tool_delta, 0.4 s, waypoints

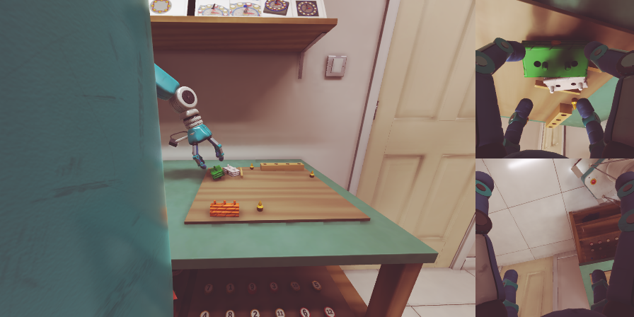R 367 -210 -329, 0 100 0, -51 0 86, 126, tips 0 -73 123, 72 0 123, 0 72 123, -72 0 123. L -96 160 545, 36 93 5, -83 30 47, 74, tips 0 44 124, 43 0 123, 0 -44 123, -43 0 123. Base. Head 60 16. Camera 1037, 0 27 96, 100 0 0

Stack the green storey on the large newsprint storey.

R500500500r500500500 L498500544499507500499t500500500i500500500m500500500 B500500500 E500500
